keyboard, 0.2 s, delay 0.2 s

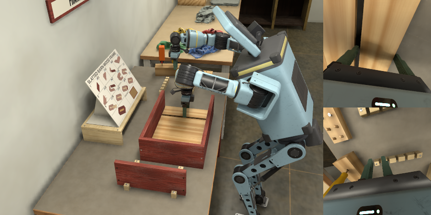R 63 987 2021, 0 100 1, -24 1 -97, 24. L 111 1095 1619, -2 99 -10, 23 10 97, 101. Base. Camera 1117, -2 55 84, 100 3 0

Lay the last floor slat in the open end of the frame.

L> a2 s6
